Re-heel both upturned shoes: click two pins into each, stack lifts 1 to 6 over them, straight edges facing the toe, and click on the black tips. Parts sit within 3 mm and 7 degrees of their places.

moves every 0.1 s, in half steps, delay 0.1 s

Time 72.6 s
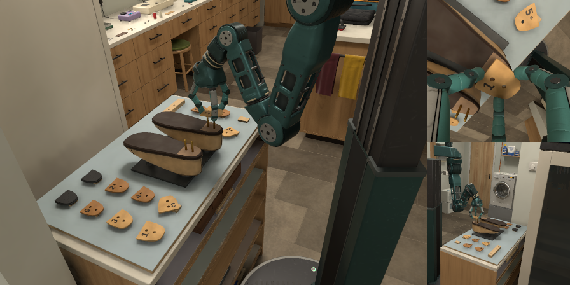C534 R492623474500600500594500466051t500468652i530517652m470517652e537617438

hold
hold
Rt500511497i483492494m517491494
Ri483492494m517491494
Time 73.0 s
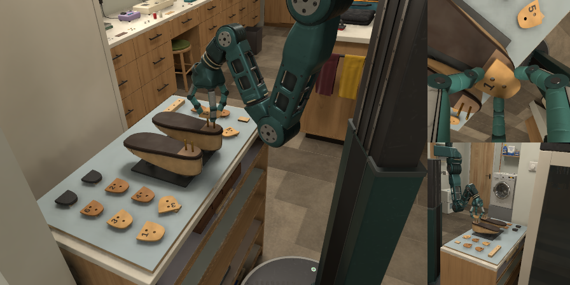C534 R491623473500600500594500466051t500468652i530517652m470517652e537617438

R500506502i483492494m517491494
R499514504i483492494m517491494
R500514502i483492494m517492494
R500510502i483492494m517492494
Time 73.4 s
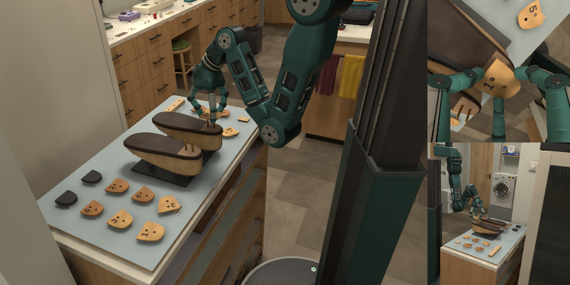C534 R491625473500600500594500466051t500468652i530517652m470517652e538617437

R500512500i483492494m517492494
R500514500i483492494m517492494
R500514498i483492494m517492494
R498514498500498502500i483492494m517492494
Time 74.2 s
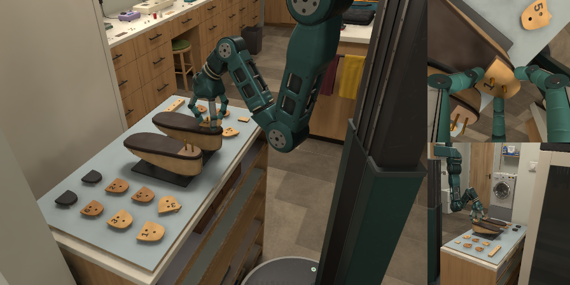C534 R491631473500600500594500466051t500468652i530517652m470517652e542618433

R500514500i483492494m518492494
Ri482492494m518492494
Ri482492494m518492494
Ri482492494m518492494
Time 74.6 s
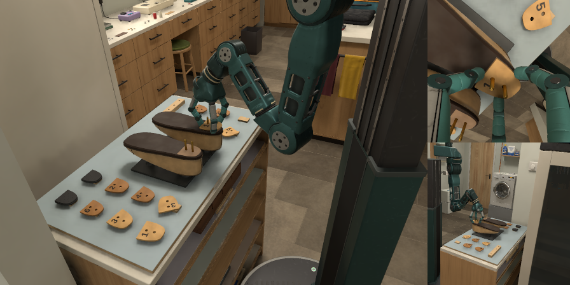C534 R491633473499600500594501467050t500468652i530517652m470517652e544618431

Rt500508498i486494496m514494496
Rt500503499i495498499m505498499
R500500500t500499500i501500500m499500500
Rt500498500
Rt500498500i501501500m499501500
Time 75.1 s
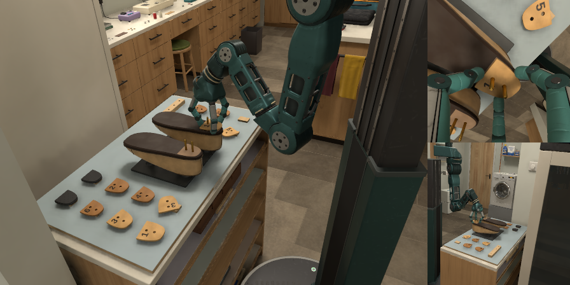C534 R491633473500600500594501466053t500467652i531518652m469518652e544618431

Rt500498500i502501500m498501500
Rt500493500i505503500m495503500
R500496500t500490501i506503500m494503500
R500490500t500490501i504502500m496502500
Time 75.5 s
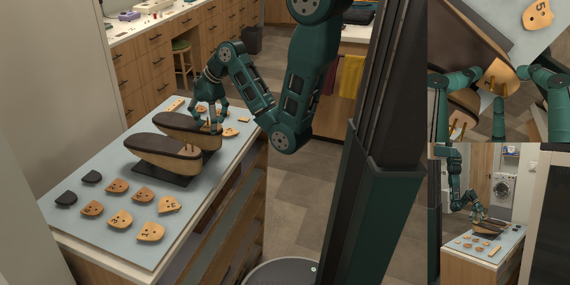C534 R491633473500600500594500466061t500462652i534520652m466520652e544618431

R500476502t500495500
R501464508t500499500
R505458533500498500500t500502500
R509460562500496500500
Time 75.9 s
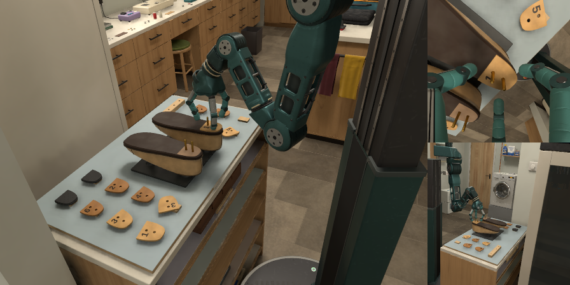C534 R491628474500600500594500467070t500455652i537521652m463521652e541618434

R512474585500494500500
R512488599500494500500
R513496603500494500500
R513500603500494500500
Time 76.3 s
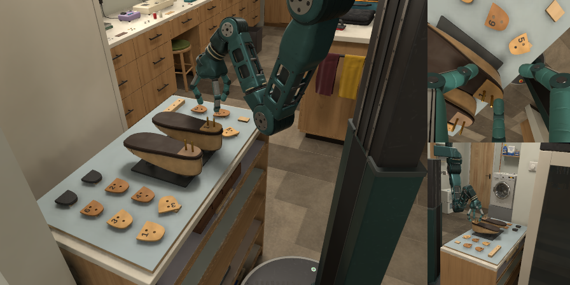C534 R494623493500600500596500470068t500457652i537521652m463521652e535614448

R513504601500494500500
R513510601502494500500
R514522599502494500500
R513536593502494500500
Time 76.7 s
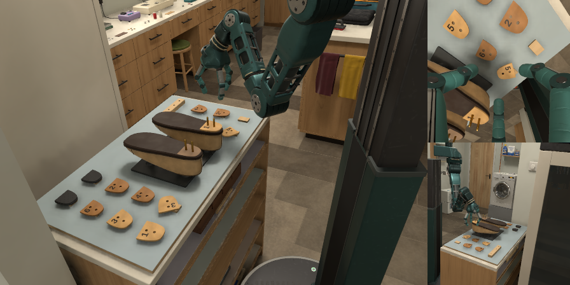C534 R497625514500600499597500475068t500457652i537521652m463521652e534609461

R512554583502494500500
R510568570502494500500
R507578552502494500500
R503582535502494500500
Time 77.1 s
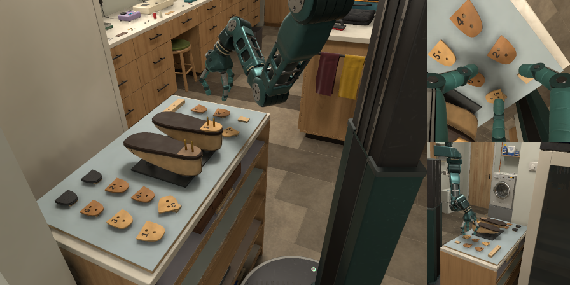C534 R500637531500600499598500479068t500457652i537521652m463521652e535605470

R501574518
R501562508502496500500
R500546502
R500530500
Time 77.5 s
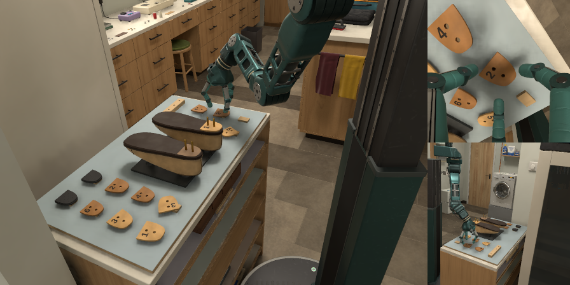C534 R500651535500600499598500483068t500457652i537521652m463521652e536605470

R500514498
hold
hold
R500516500t500503500i498499500m502499500
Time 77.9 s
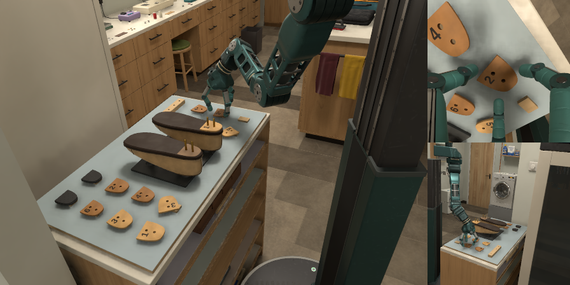C534 R500654535500600500599500483068t500457652i537521652m463521652e537605469

R500528500t500508500i493496500m507496500
R500522500t500512500i490494500m510494500
Rt500502500i498499500m502499500
Rt500506498i492495498m508496498
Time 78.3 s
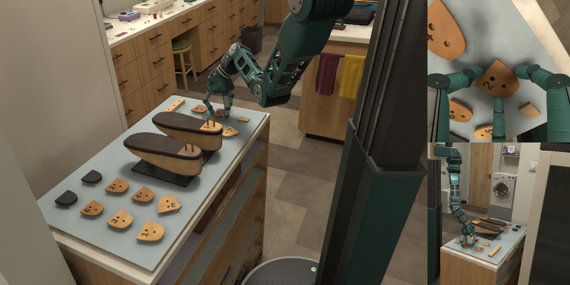C534 R500658535500600500599500483053t500466653i530518653m470518652e537605469

Rt500510496i487492495m513492495
Rt500514496i483490494m517490494
R500496500
R500478498t500511497
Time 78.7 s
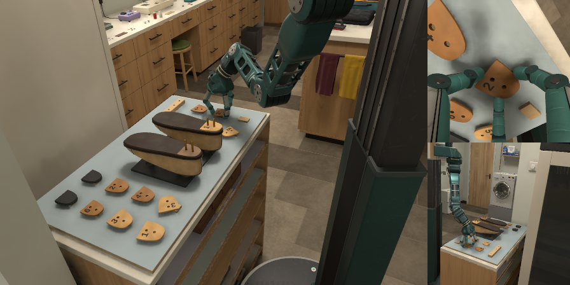C534 R500658535500600500599500483049t500468651i529517652m471517652e537606469

R500456498
R499430492500502500500
R498410484500506500500
R497402467500506500500
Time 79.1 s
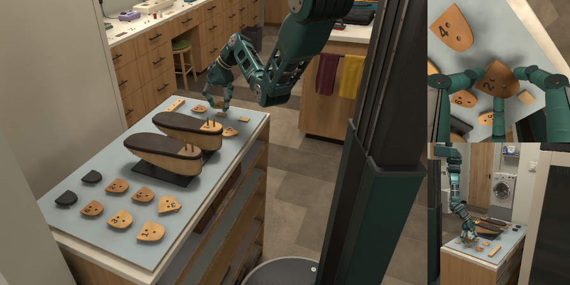C534 R500647534499600500598501482049t500468652i529517652m471517652e537605469

R493406450498506500500
R490418430498508498500
R489436413498508498500
R487456399498506500500
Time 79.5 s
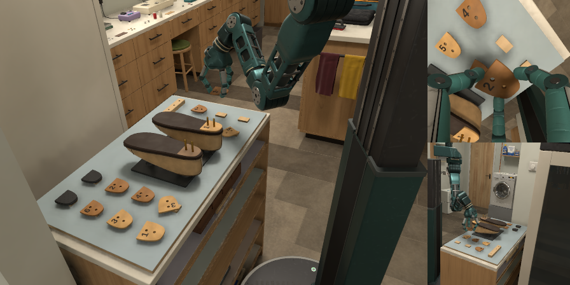C534 R498628522500600501597500476049t500468652i529517652m471517652e535606467

R486474391498506500500
R484488386498508500500
R484496388498508500500
R486500391498506500500
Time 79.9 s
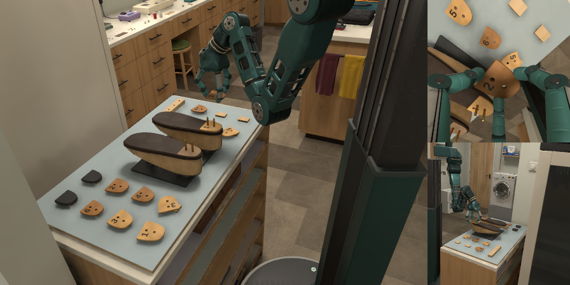C534 R495623499500600501596501471049t500468652i529517652m471517652e534612455

R487502397498506500500
R489502411498506500500
R490500430
R493500450500502500500
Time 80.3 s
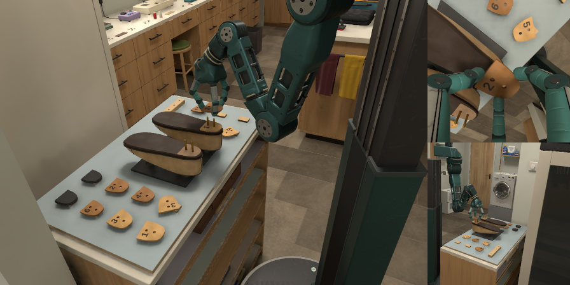C534 R492623479500600500594500467049t500468652i529517652m471517652e536616442

R495500467500502500500
R498500484
hold
R500500500498500500500
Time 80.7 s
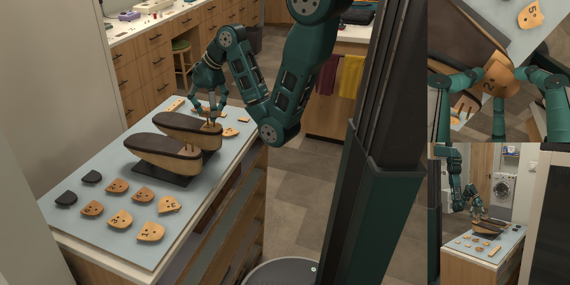C534 R491623473500600500594501466049t500468652i529517652m471517652e537617438

hold
R500502502
R498512500
R498522500500498500500
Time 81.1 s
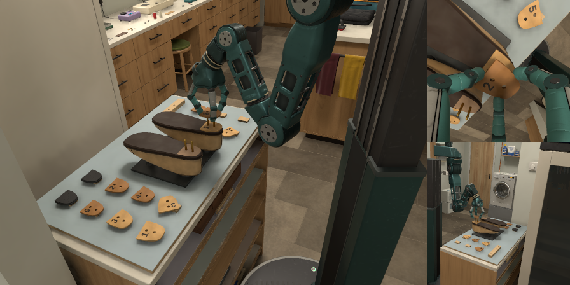C534 R491623473500600500594500466049t500468652i529517652m471517652e537617438

R498524500
R500520500
R500522500i484492494m516492494
R500526500i484492494m516492494
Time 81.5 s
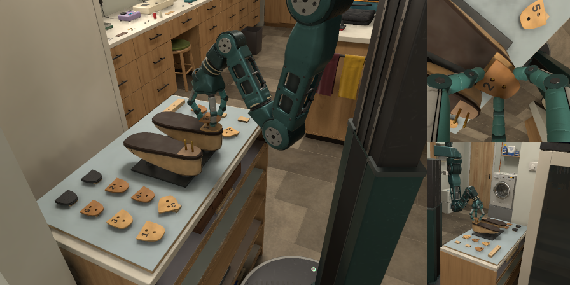C534 R491628473500600500594500467049t500468652i529517652m471517652e540618435

R500528500i484492494m516492494
R500526500i484492494m516492494
R500518498i484492494m516492494
Ri484492494m516492494
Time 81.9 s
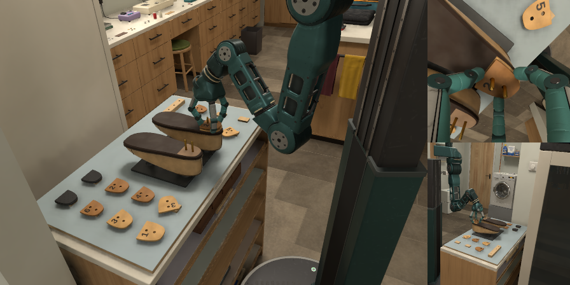C534 R491633473500600500594500467049t500468651i529517652m471517652e543618432

Ri484492494m516492494
Ri484492495m516493495
Rt500508498i488494496m512494496
R500502500t500503499i496498499m504498499
Rt500499500i501500500m499500500
Rt500499500
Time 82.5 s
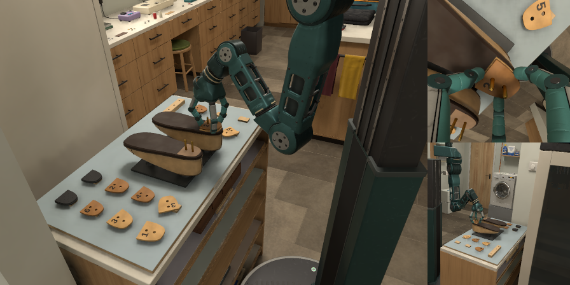C534 R491633473499600500594501467050t500467652i529517652m470517652e544618431

R500500500t500498500i501501500m499501500
Rt500497500i502501500m498501500
Rt500493500i505503500m495503500
R498496500t500491501i505503500m494503500
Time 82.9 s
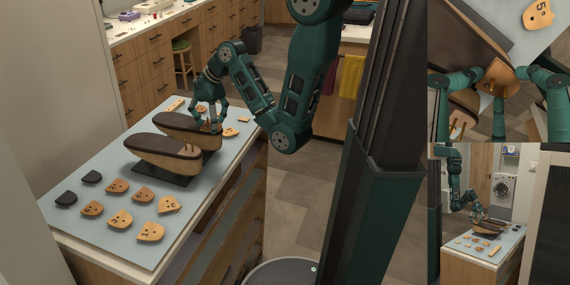C534 R491634473500600500594500467055t500465651i532518652m468518652e544618431

R498492500t500490501
R500490500t500495501
R500490500t500499500
Rt500502500
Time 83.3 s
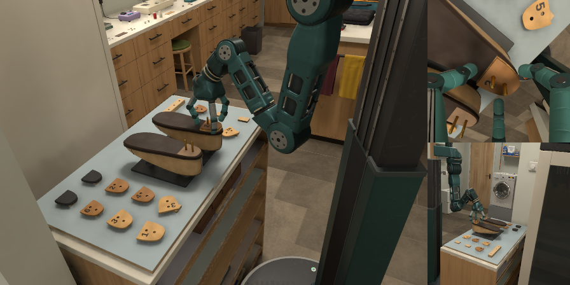C534 R491632473500600500594500467069t500456652i536521652m463521652e543618432

hold
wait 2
R500498500
R500488500e500490500
R500472500e500474500
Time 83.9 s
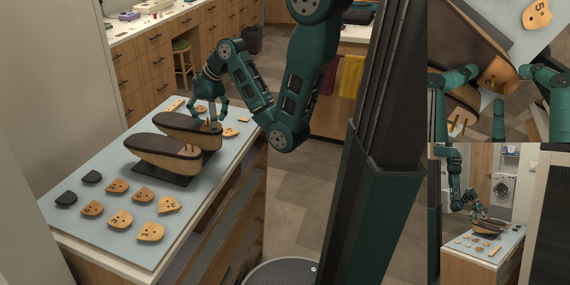C534 R491631473500600500594500467068t500458652i536521652m463521652e542618433

R500458500e500460500
R500450500e497456504
R500450500e495456503
R500456500e498458502
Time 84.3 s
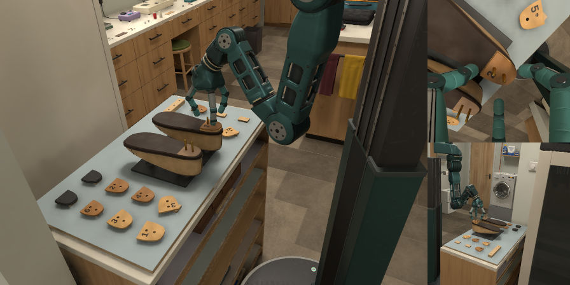C534 R491623473500600500594500467068t500458652i536521652m463521652e542611433

R500470500e507460493
R500486500e507476493
hold
hold
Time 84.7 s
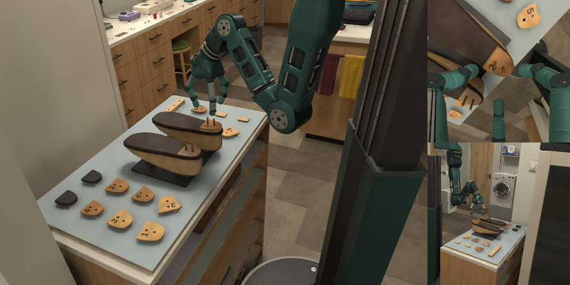C534 R491616473500600500594500467068t500458652i536521652m463521652e542603433

R500500500
hold
R498500498500498500500
R494500487500494500500m501500500
R489502476502488500500
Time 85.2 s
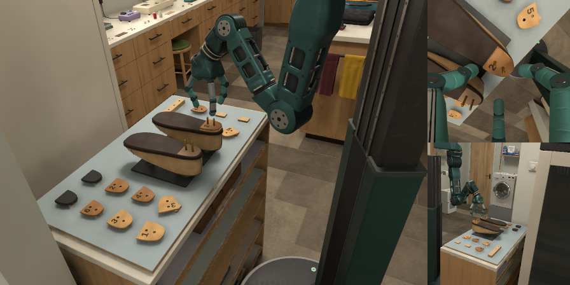C534 R491617473500600500594500467068t500458652i536521652m463521652e542603433

R485504467502478500500
R482504461500470500500
R478504458500466500500
R478504456500464500500
